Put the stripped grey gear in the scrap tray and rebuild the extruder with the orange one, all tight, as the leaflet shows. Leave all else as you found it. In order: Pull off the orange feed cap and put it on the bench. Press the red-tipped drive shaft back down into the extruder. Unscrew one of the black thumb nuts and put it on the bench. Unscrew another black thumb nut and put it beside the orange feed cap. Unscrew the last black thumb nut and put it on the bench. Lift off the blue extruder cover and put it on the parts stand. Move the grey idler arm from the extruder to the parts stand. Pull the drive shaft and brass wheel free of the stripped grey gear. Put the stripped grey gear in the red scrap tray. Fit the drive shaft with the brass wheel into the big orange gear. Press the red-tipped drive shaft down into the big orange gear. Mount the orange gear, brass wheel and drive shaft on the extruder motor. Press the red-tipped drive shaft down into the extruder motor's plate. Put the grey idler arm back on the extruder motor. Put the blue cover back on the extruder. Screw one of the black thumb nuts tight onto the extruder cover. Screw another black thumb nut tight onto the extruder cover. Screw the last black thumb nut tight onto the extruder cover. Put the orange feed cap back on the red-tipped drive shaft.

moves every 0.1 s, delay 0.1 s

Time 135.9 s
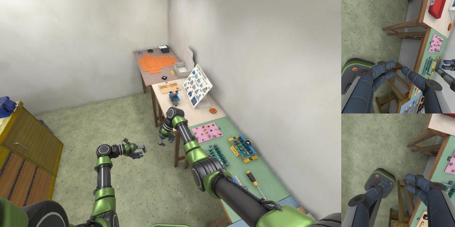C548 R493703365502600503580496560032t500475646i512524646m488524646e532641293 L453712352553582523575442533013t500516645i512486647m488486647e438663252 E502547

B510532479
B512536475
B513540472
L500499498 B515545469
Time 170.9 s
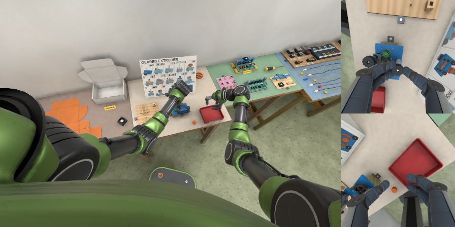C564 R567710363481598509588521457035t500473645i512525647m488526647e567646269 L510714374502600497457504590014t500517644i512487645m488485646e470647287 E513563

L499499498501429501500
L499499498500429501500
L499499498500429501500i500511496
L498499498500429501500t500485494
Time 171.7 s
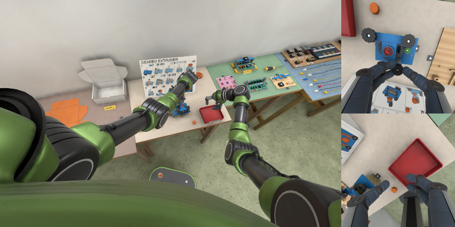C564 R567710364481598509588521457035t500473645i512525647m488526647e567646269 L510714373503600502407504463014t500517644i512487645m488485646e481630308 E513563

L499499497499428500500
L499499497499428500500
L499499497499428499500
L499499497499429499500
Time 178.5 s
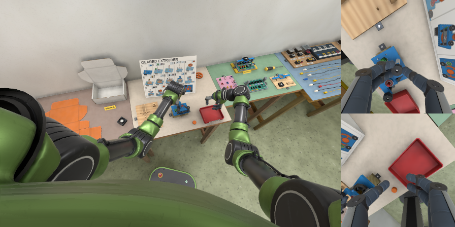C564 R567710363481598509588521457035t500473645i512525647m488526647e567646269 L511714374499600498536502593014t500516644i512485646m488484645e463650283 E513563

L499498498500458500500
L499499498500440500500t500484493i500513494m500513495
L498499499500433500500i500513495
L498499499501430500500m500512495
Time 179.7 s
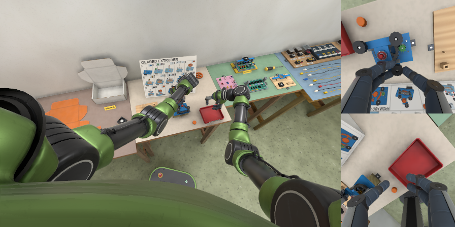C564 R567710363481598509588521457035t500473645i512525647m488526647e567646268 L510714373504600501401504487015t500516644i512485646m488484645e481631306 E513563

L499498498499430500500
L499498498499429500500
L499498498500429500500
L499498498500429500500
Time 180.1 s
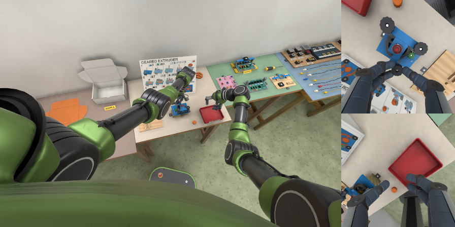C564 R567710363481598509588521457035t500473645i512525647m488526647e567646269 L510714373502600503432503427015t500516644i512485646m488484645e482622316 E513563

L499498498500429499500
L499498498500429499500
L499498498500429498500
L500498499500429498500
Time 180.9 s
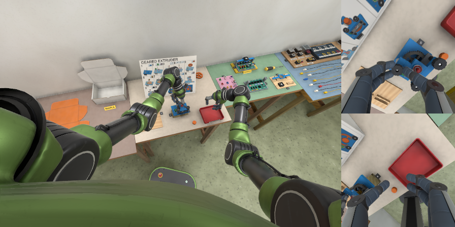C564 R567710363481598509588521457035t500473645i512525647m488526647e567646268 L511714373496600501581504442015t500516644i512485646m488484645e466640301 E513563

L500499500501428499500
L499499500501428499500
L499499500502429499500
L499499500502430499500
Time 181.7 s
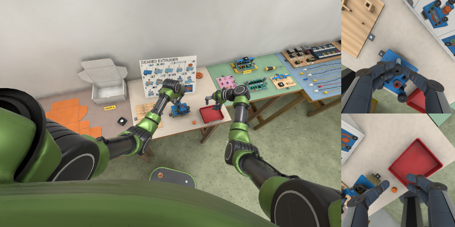C564 R567710363481598509588521457035t500473645i512525647m488526647e567646268 L511714373498600497567504575015t500517644i512486646m488484645e462650284 E513563

Lt500502500i500497500m500497500
hold
Lt500501499
Lt500500499
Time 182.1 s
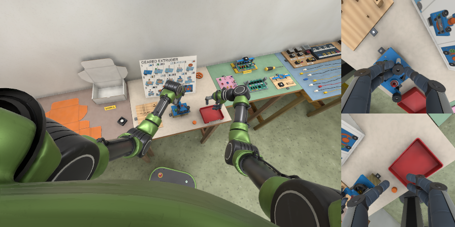C564 R567710363481598509588521457035t500473645i512526647m488526647e567646269 L511714374499600498558502582022t500521644i512482646m488481646e462651283 E513563

hold
L500499499500507500500
L500499499500527500500
L500498499500547501500
L499498499500562500500
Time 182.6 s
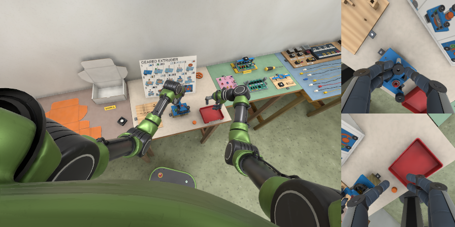C564 R567710363481598509588521457035t500473645i512525647m488526647e567646269 L511714373498600498570503572022t500521644i512482646m488481646e462650284 E513563

L500498499500568500500t500499500
L500498499500570499500
L501498499500570499500
L500498499500570499500
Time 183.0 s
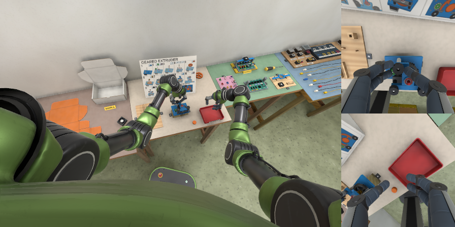C564 R567710363481598509588521457035t500473645i512526647m488526647e567646269 L511714373496600500600504504022t500521644i512482646m488481646e462647291 E513563

L500498499499571499500
L499498498499571499500
L499498498499571500500
L499498498499570500500
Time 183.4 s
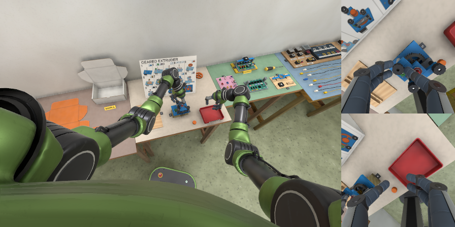C564 R567710363481598509588521457035t500473645i512525647m488526647e567646268 L510714373498600503565504424022t500520644i512482646m488481646e468636307 E513563

L499498498499570500500
L499497497499570500500
L499497497499570500500
L499497497499570500500
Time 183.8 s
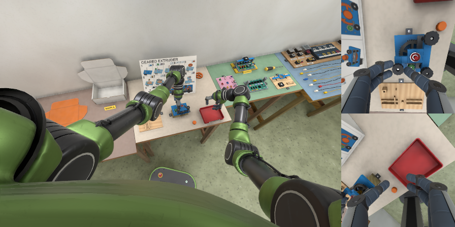C564 R567710363481598509588521456035t500473645i512525647m488526647e567646268 L510714373500600504501504400022t500520644i512482646m488481646e475627314 E513563

L499498498500571500500
L498498498500571501500
L498498498500571501500
L498498498500570501500
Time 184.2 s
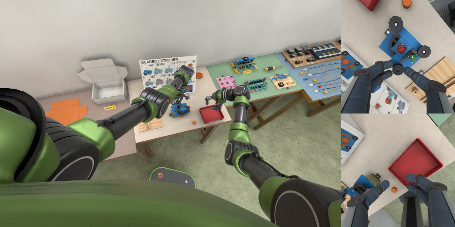C564 R567710363481598509588521457035t500473645i512525647m488526647e567646268 L510714373503600502422504438022t500520644i512482646m488481646e482625313 E513563

L498498498500570501500
L498499498500570501500
L498499499500571501500
L498499499501571501500
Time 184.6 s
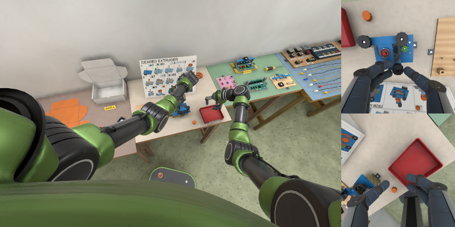C564 R567710363481598509588521457035t500473645i512525647m488526647e567646268 L510713373504600499401504513022t500520644i512482646m488481646e479636301 E513563

L498499499501571501500
L499499499501570501500
L499499499501570500500
L499500499501570500500
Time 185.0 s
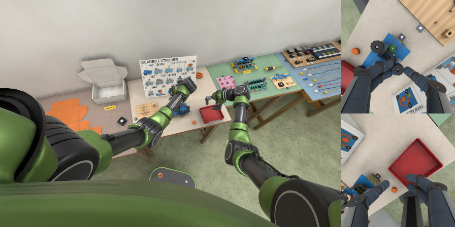C564 R567710363481598509588521457035t500473645i512526647m488526647e567646269 L510713374502600497433503574022t500520644i512482646m488481646e474644292 E513563

L499500499501570500500
L500500500501569500500
L500500500501563500500t500503501i500502500m500503501
L500500501502545499500t500497500i500503499m500502500
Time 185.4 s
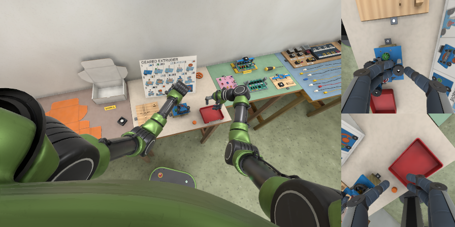C564 R567710363481598509588521457035t500473645i512525647m488526647e567646269 L511714373499600496514504599023t500521644i512482646m488481646e465650283 E513563

L500499500502525499500t500485495i500512496m500511497
L499499500501510500500t500472487i500522491m500520491
L499499499t500472485i500523490m500522490
Lt500476487i500521491m500520491
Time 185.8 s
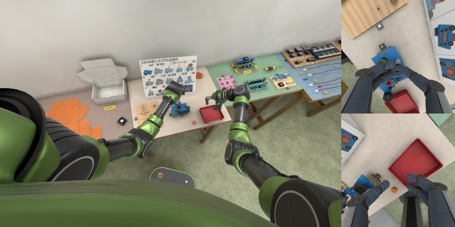C564 R567710363481598509588521457035t500473645i512525647m488526647e567646269 L511714374499600498536502593014t500517643i512486645m488485645e463650282 E513563

Lt500477489i500520491m500519492
Lt500478490i500519492
Lt500479490m500518492
L499499499500487500500t500479491m500518493
L499499499500466500500
L499499498500447500500t500480491i500517493m500517493
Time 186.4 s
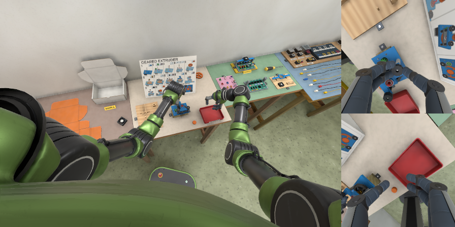C564 R567710363481598509588521457035t500473645i512525647m488526647e567646269 L511714374499600498533503594014t500516643i512486645m488485645e463650283 E513563

L498499499500436500500t500480491
L499499499501431500500t500481492i500516494m500515494
L498499499501430500500
L499499499501429500500t500482492i500515494
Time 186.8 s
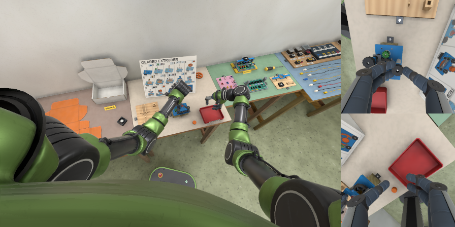C564 R567710363481598509588521457035t500473645i512525647m488526647e567646269 L510714374501600496470504595014t500517643i512487645m488485645e468648286 E513563

L498499499501429500500m500514495
L499499499500429501500t500483493
L499499498500429501500i500514494
L499499498500430501500
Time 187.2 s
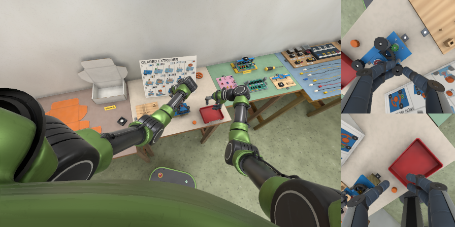C564 R567710363481598509588521457035t500473645i512525647m488526647e567646269 L510714374503600499410504544014t500517643i512487646m488485646e476641296 E513563

L499499498500430501500m500513494
L499499498500430500500t500484494m500513495
L499499498499429500500
L499499498499429500500
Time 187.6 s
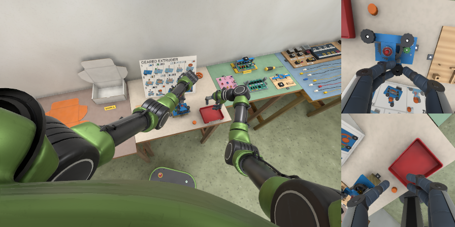C564 R567710363481598509588521457035t500473645i512525647m488526647e567646269 L510714373503600502410503457014t500517644i512487645m488485645e482626312 E513563

L498498497499429500500
L499499497500429500500
L499499497500429499500
L499499498500429499500
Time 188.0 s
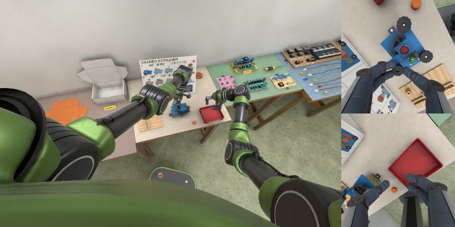C564 R567711363481598509588521457035t500473645i512525647m488526647e567646268 L510714373500600503468503405014t500517644i512487645m488485645e479622317 E513563

L499499498500429498500
L499499498500429499500
L499499498500429499500
L500499498500429499500
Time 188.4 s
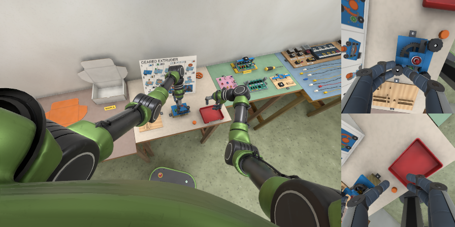C564 R567710363481598509588521457035t500473645i512525647m488526647e567646268 L511714373498600503537503407014t500517644i512487645m488485645e472631312 E513563

L500499498501429498500
L500499498501429498500
L499500499501429499500
L499500499501429499500
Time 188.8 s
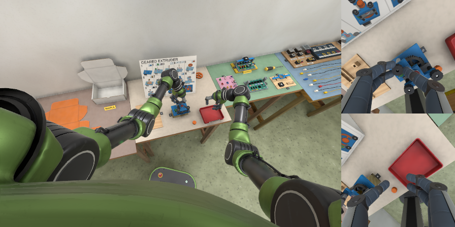C564 R567710363481598509588521457035t500473645i512525647m488526647e567646268 L511714373496600501592504462014t500517644i512487645m488485645e465642300 E513563

L499500499502429499500t500484494i500513495m500511496
L499500499502429499500
L499500499502430499500
L499500500502441499500t500491497i500507498m500506498
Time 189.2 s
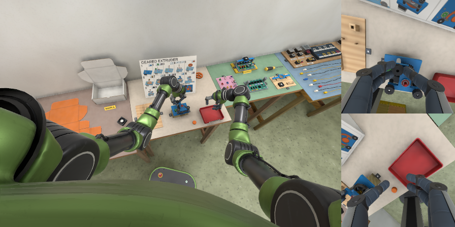C564 R567710363481598509588521457035t500473645i512526647m488526647e567646268 L511714373497600497587504549014t500518644i512487645m488486645e462649286 E513563

L500500499502461499500t500499500i500501500m500501500
L500500499502480500500t500501500i500499500m500499500
Lt500502500i500497500m500498500
Lt500502500m500497500
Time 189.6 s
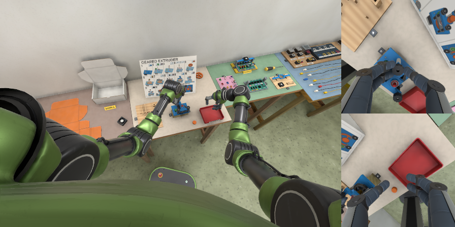C564 R567710363481598509588521457035t500473645i512525647m488526647e567646269 L511714374499600497559503581017t500519645i512486646m488485646e462650284 E513563

hold
hold
hold
L499498499500521500500
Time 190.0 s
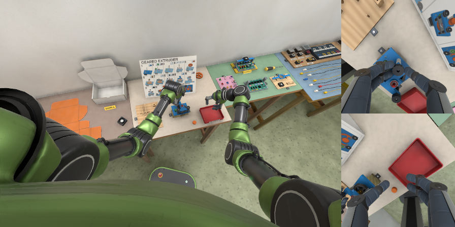C564 R567710363481598509588521457035t500473645i512525647m488526647e567646269 L511714374498600498557503582021t500521645i512483646m488482646e462650283 E513563

L499498499500543500500
L499498499500561500500
L500498499500567499500
L501498499501570499500t500499499
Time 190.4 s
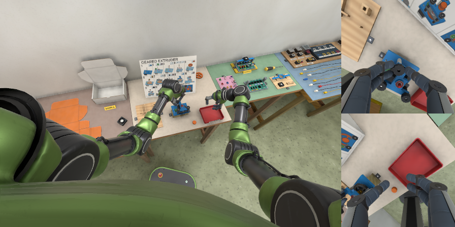C564 R567710363481598509588521457035t500473645i512525647m488526647e567646269 L511714373496600498588504548023t500522645i512483646m488482646e462649288 E513563

L501498499500571499500
L500498499500571499500t500499499
L500498499500570499500
L499498499499570499500
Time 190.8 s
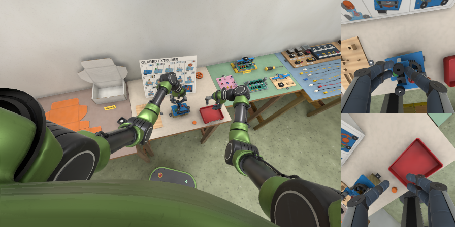C564 R567710363481598509588521457035t500473645i512526647m488526647e567646269 L511714373496600501595504471022t500521644i512483646m488482646e465642299 E513563

L499498498499570499500
L499498498499571500500
L499498497499571500500
L499498498499571500500
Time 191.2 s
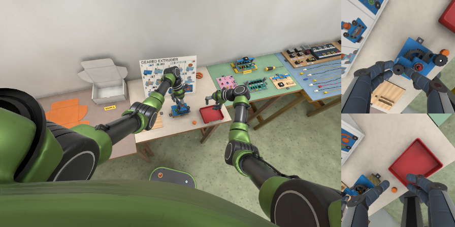C564 R567710363481598509588521457035t500473645i512526647m488526647e567646268 L510714373498600503545504411022t500521644i512483646m488482646e472631311 E513563

L499498497499570500500
L499498497499570500500
L499497497500570501500
L498497497500571501500t500498500
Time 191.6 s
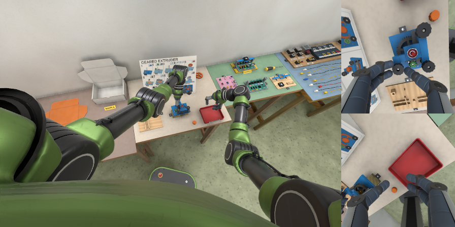C564 R567710363481598509588521456035t500473645i512525647m488526647e567646268 L510714373501600503467503405022t500521644i512483646m488482646e480621317 E513563

L498498497500571501500
L497498498500570501500
L498498499500570501500
L498498499500570501500
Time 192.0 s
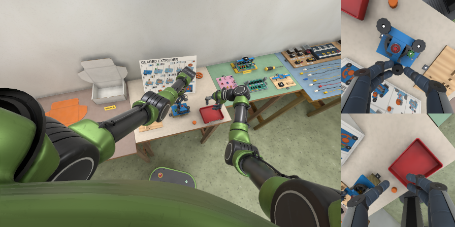C564 R567710363481598509588521457035t500473645i512525647m488526647e567646268 L510714373503600502414503449020t500520644i512483646m488482646e482627311 E513563

L498499499500571501500i500501499
L498499499500571501500
L498499499501571501500
L499499499501570501500
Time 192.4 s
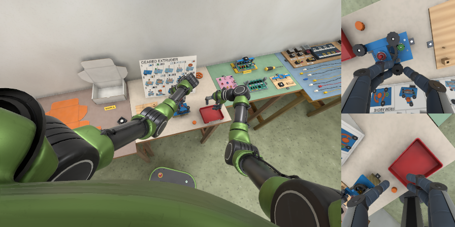C564 R567710363481598509588521457035t500473645i512526647m488526647e567646268 L510714374503600499407503536020t500519644i512483645m488482646e476641296 E513563

L499499499501570500500
L499499499501570500500
L500500499501570500500
L500500500501569500500
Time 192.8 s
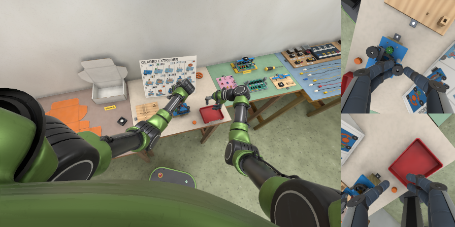C564 R567710363481598509588521457035t500473645i512526647m488526647e567646269 L510714374502600497452504588020t500520644i512483645m488482646e470647288 E513563

L500500500501567500500t500503502i500499502m500501501
L500499500502551500500t500497500i500501500m500503499
L500499500502531499500t500484494i500511496m500513495
Lt500471485i500522490m500523490
